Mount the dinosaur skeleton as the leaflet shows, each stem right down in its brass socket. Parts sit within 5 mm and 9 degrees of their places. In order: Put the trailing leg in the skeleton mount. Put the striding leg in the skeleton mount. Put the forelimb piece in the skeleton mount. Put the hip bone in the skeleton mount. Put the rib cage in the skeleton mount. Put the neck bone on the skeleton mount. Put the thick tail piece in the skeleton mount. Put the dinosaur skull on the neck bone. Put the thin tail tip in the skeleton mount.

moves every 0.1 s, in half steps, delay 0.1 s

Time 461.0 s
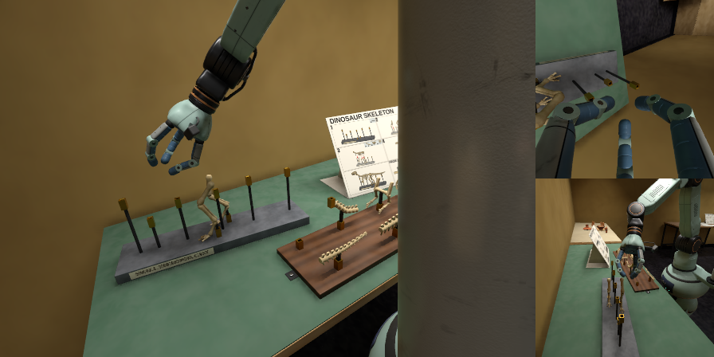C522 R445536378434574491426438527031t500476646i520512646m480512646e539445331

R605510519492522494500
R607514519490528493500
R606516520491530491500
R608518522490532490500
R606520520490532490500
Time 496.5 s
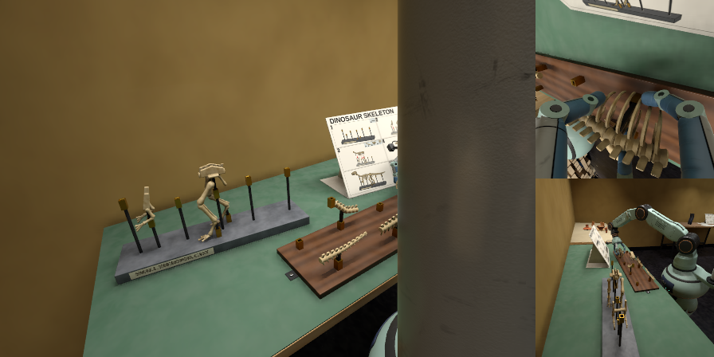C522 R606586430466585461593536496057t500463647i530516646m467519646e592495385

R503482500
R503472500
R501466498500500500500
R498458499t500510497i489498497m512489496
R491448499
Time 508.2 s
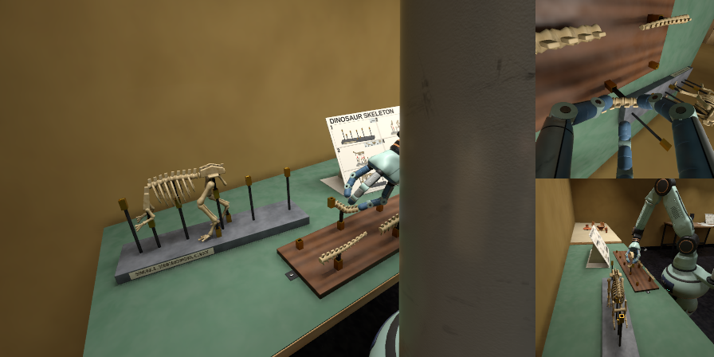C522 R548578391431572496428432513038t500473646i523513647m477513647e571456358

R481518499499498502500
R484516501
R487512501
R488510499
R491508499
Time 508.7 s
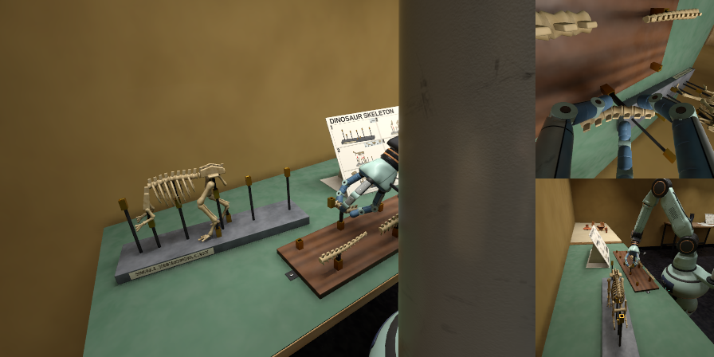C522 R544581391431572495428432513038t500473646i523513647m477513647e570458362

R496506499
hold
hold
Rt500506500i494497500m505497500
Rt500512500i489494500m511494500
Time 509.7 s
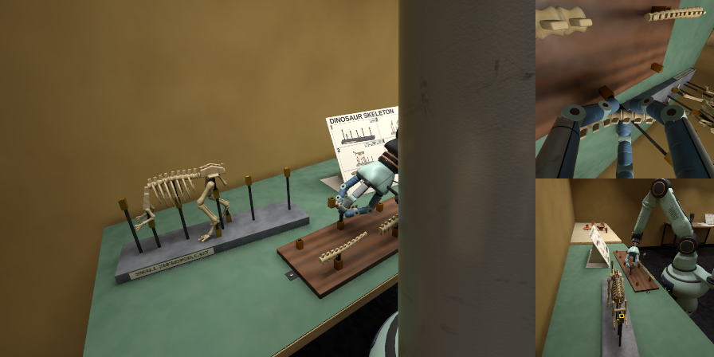C522 R543582391431572495428432513015t500485645i512506645m485509646e570458362

hold
hold
R500490500
R500478500
R500472500
R500470500
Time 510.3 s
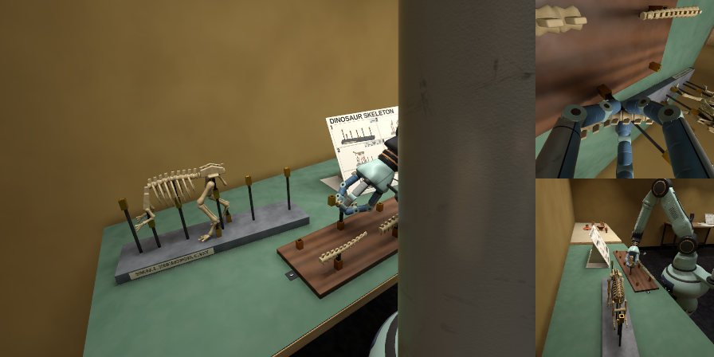C522 R543579391431572495428432513013t500486645i511504644m485508646e569456359

R496464499
R488456499
R468452496500500500500
R445452494
R423452491500502500500m511494494
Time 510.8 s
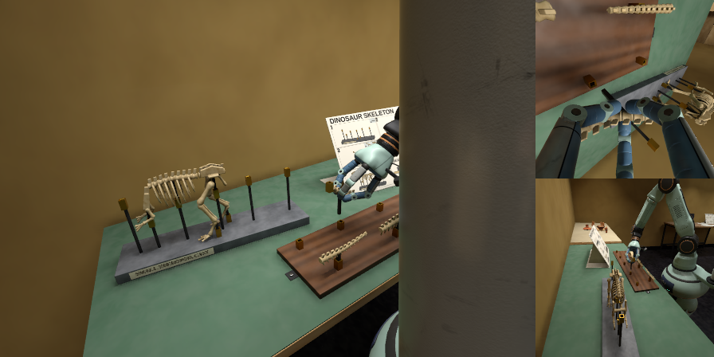C522 R536567390431572495428432513013t500486645i511503644m485508646e562449349

R411452490i493500497
R405452488500502500500
R405454488501504498500
R402456488
R399458489502504501500
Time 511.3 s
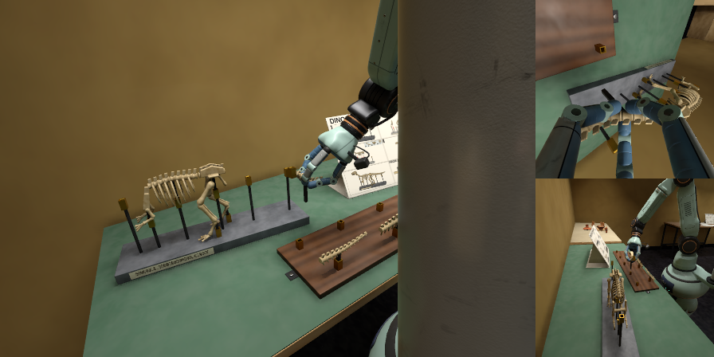C522 R511555386433574497427434515012t500486645i511503644m485508646e553443332

R399460489502504501500
R398460490502504501500
R398460487502504501500
R398462487500504500500m512494494
R397464489501504498500
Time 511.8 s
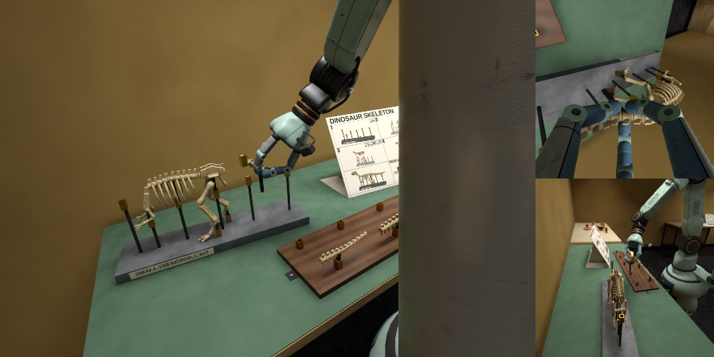C522 R486545383433574500427434517012t500486645i511503644m485508646e551441323

R397468489503504500500i493501497
R397468489502504501500
R395470488
R395472488500504500500i493501498
R392474488503504500500
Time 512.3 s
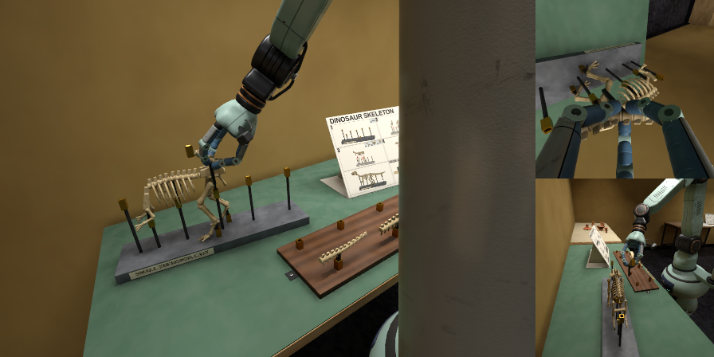C522 R456536380435576503426436519012t500486645i511504644m485509646e546442324

R393476487503504500500
R393480487
R394484490500502500500
R392488488500504500500
R399498489
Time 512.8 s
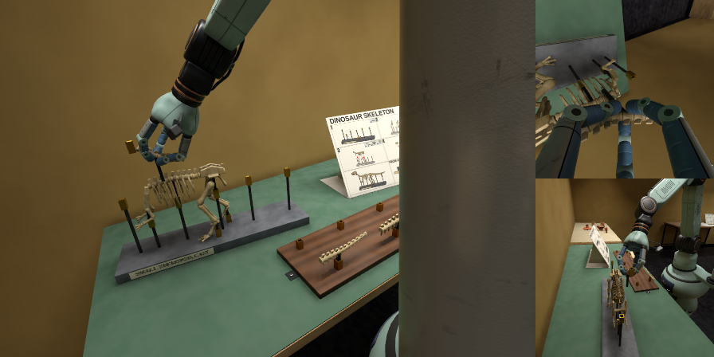C522 R430532377437577506425437520012t500486645i511504644m485509646e533446330

R412508488
R430520491
R452530495502500501500
R474532498
R490526500
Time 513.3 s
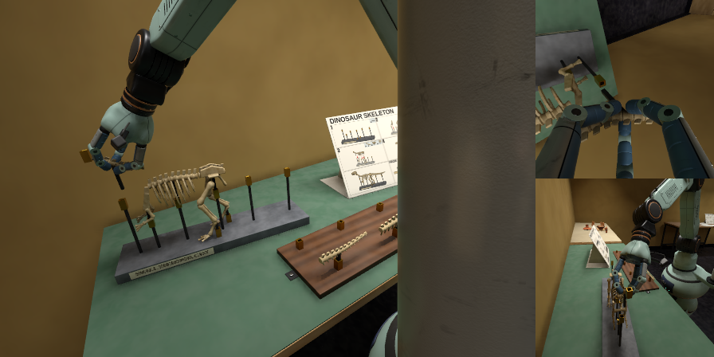C522 R411537374437577507425437521012t500486645i511504644m485509646e520452334

R499514502
R500506500
hold
hold
R500500500500502500500
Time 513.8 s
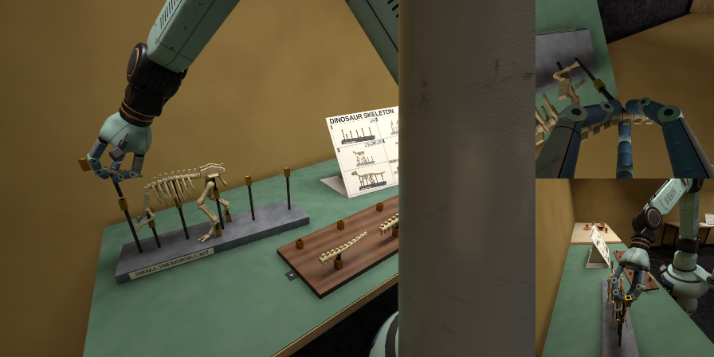C522 R410539374436577507426436521012t500486645i511504644m485509646e519453334

R497500500502506501500
R496502499502510504500
R496506499t500503499i492501497
R498510499500502500500
R500510500
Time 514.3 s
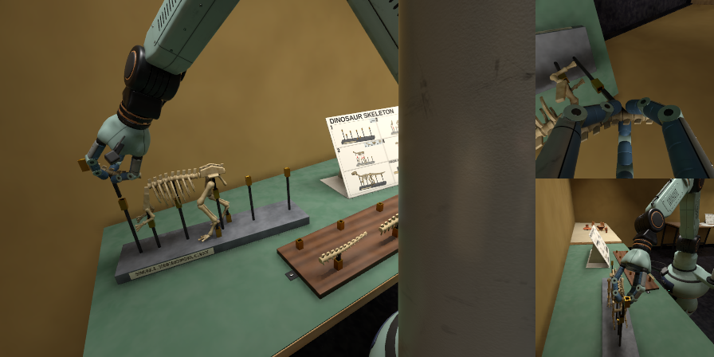C522 R410540374436576511428435524013t500486645i511504644m485509646e519453333

R500508500m512494494
R500508500
R500510500
R502512501
R500512500
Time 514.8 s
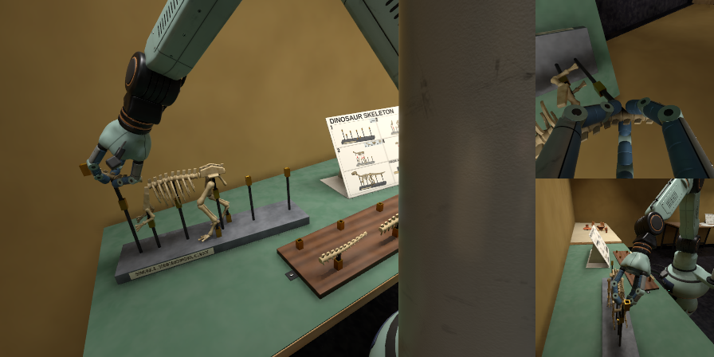C522 R410543374436576511428435524012t500486645i511504644m485509646e518454334

R500512500499500502500i492502497
R503512500
R503512500499500502500
R502510501
R502508501499500502500
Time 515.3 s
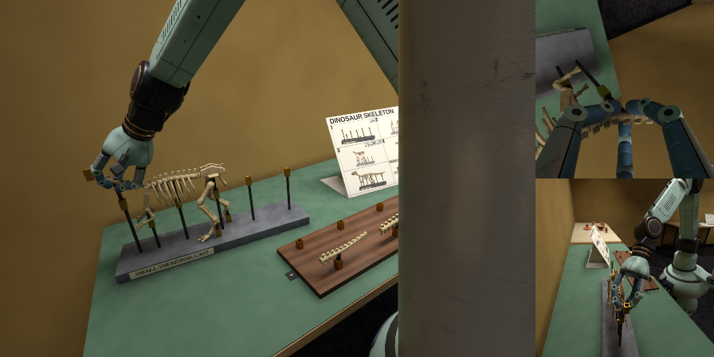C522 R410546374435575510428435524012t500486645i511504644m485509646e517454335

R500504500
R500504500
hold
hold
Ri493500497
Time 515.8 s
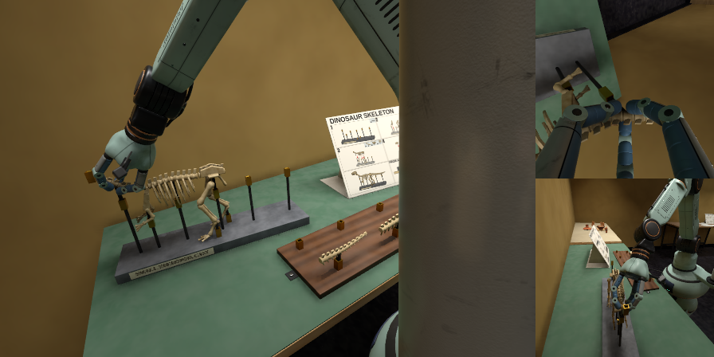C522 R410547374434575510429434524012t500487645i510505644m485509646e517455335

Rt500501500i496500499m506497498
Rt500499500i500501500m499500500
Rt500497500i502501500m498501500
Rt500495500i504502500m497502500
Ri504502500m497501499
Ri503502500
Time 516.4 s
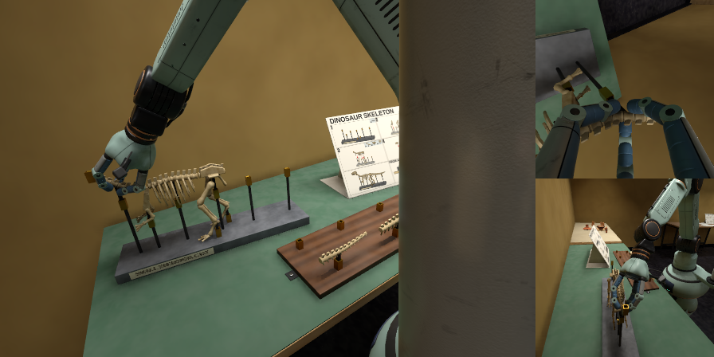C522 R410547374434575510429434524019t500483645i513506644m482511646e517455335

R500500500t500497501i504503501m499500500
Rt500496501i504504502
hold
Ri503502501
Rt500499501
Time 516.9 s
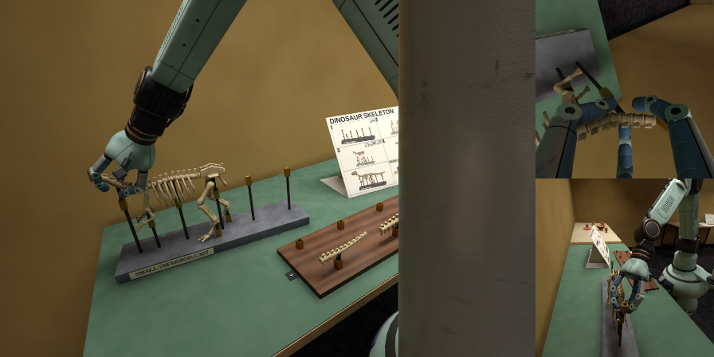C522 R410547374434575510429434524029t500478646i519511646m481512646e517455335

Ri501501500
Rt500498500i502501500m498501500
R506494499t500496500i504503500m496502500
R513484499t500496500
R526476499
R538472498
R559476501500502500500
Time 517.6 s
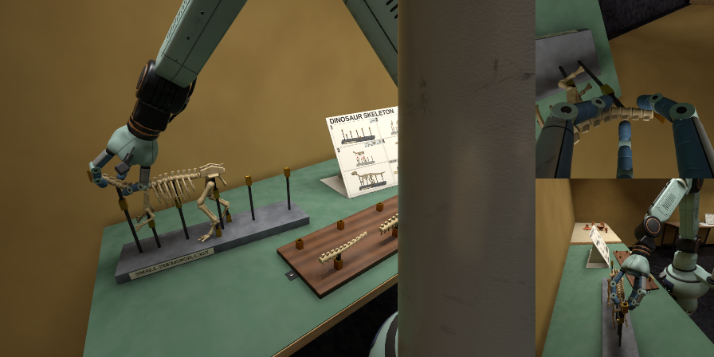C522 R414543374434575510429434524038t500473647i523514646m477514646e522451333

R578490505498504499500
R593500508492512497500
R602506510485524494500
R600510509477534491500
R593512508469542488500
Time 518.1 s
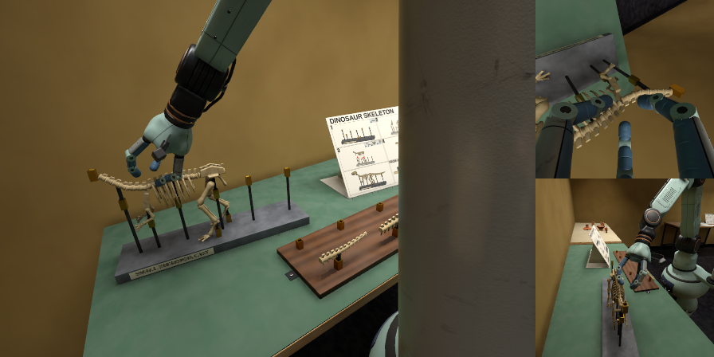C522 R437541376437577513432438539038t500473647i524514646m477514646e537444328

R587512509466546485500
R589514510466548485500
R593516511468548486500
R596518511471548486500
R595518509472550484500
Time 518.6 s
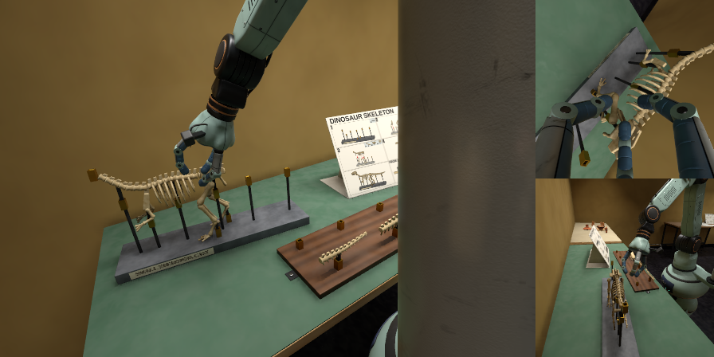C522 R465546378454588512455466582038t500473647i524514646m477514646e546441323

R593518511473552483500
R591518511476552482500
R592520510476554482500
R589520510479554482500
R589520510480554480500
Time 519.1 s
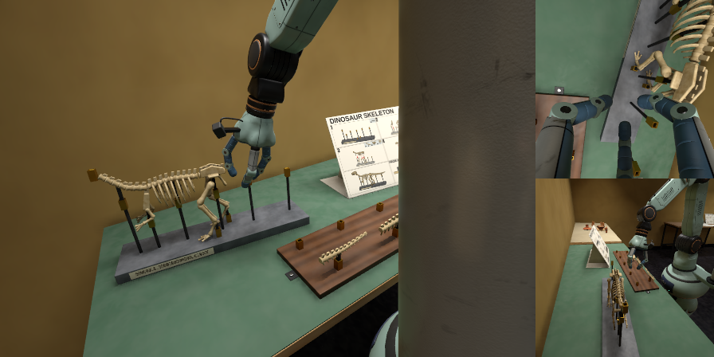C522 R490551381473596508498491600038t500473647i524514646m477514646e551440320

R585520510483554480500
R583520511484554478500
R583520511484554478500
R583520511486556478500
R580520509488554476500
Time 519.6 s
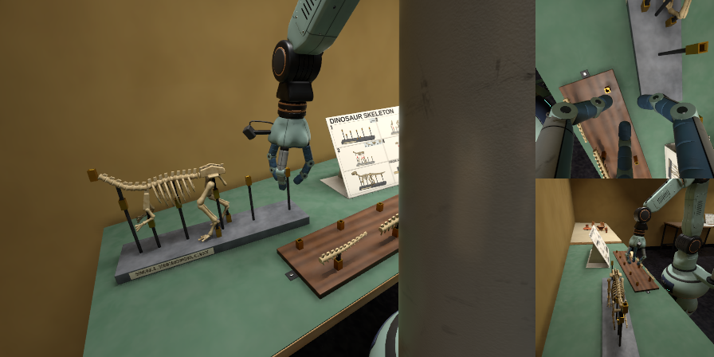C522 R511556383491600502541501591038t500473647i524514646m477514646e551441322

R580522509489554475500
R579522510490554473500
R579522510490554473500
R579524510491554471500
R580524509492552470500
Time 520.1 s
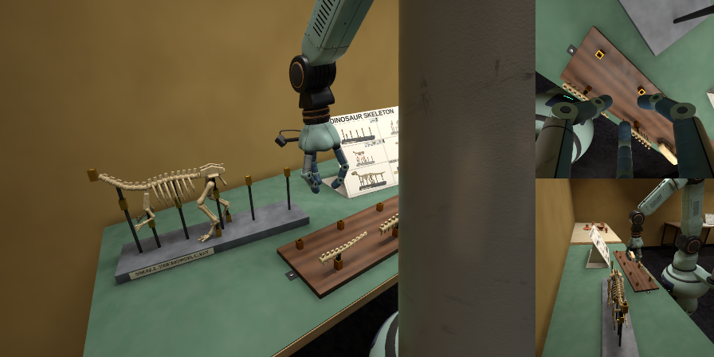C522 R535562385514598490582494556038t500473647i524514646m477514646e548443330

R583526508492552470500
R586530508492552470500
R587532509493548473500
R586532508493542475500
R578532505493534480500
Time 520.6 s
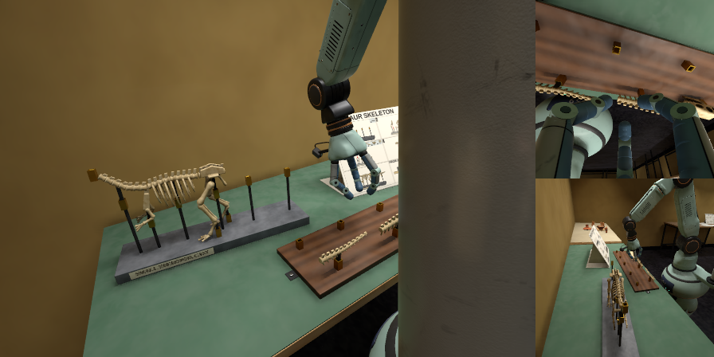C522 R556568386529592474595476520038t500473647i524514646m477514646e548448345

R565530503492526487500
R546526499493516493500
R530522497495510494500
R517516497
R506508499498502499500
